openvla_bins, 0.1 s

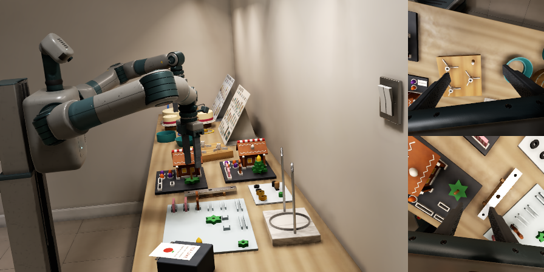R -43 103 1837, 8 97 24, 55 15 -82, 62. L -116 -122 2359, 8 97 23, -39 -18 90, 128. Base. Camera 643, -8 -97 -23

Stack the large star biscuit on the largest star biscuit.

132 131 110 127 129 128 123 128 128 128 128 128 128 255 128 128 128
